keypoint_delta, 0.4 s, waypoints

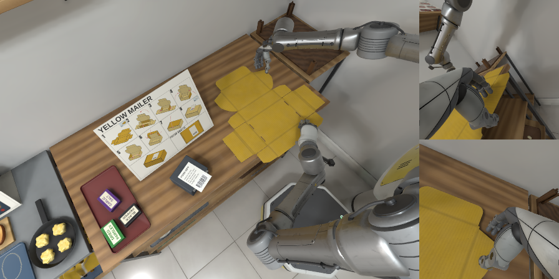R 233 873 821, 3 91 -41, -41 38 83, 59, tips 12 13 134, 25 88 136, 7 88 135, -11 89 131. L 391 898 440, 10 91 39, -21 41 -89, 48, tips 13 -19 134, 25 -83 136, 6 -83 135, -11 -83 131. Base. Camera 916, -4 90 43, 100 5 0

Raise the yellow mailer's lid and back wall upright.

R497507499499502504503499496t500500500i500500500m500500500r500501500 L492483513501499504500502496t500500500m500500500r500499500 B500500500
